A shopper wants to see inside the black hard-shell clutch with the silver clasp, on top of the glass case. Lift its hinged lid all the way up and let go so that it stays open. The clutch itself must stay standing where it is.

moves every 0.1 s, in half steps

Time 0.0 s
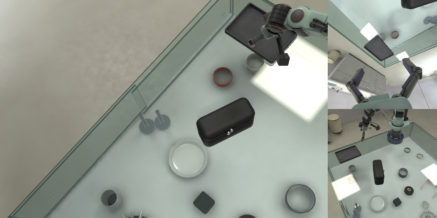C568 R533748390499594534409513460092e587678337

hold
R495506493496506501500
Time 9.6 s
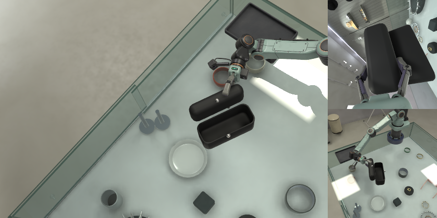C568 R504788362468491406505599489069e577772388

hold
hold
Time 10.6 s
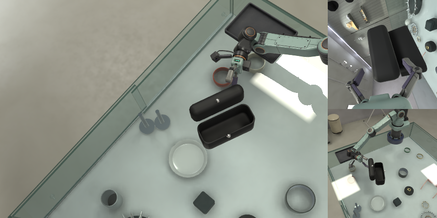C568 R507787370467492406506599489091e578772388

R527478576e514478527
R524462569e518468534
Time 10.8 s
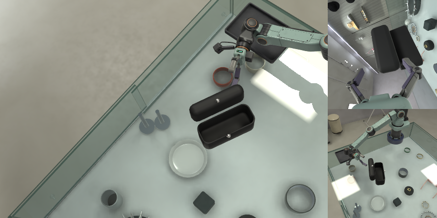C568 R509785377468492406506599489091e579771391

R520444558
R515438543
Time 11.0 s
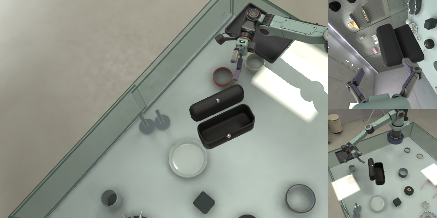C568 R511780382468492406506599489091e581768394

R510438526
R506454513
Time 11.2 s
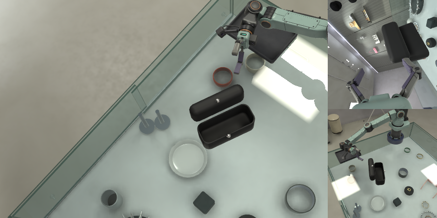C568 R512775384468492406506599489091e582765396

R503474505
hold
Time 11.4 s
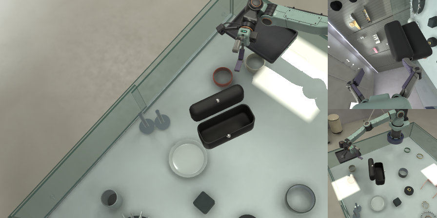C568 R512773385468492406506599490091e584763398

hold
hold
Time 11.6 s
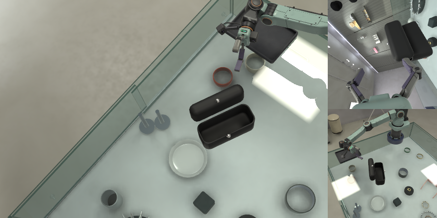C568 R512773385468492406506599489091e584763398

hold
hold
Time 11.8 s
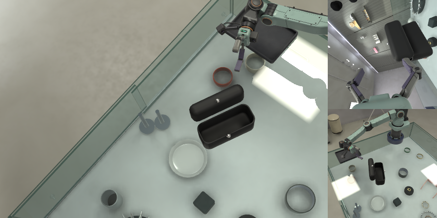C568 R512773385468492406506599489091e584763398

hold
hold
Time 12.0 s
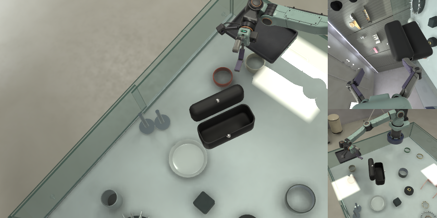C568 R512773385468492406506599489091e584763398

hold
hold
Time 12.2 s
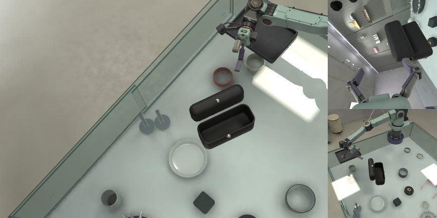C568 R512773385468492406506599489091e584763398

done
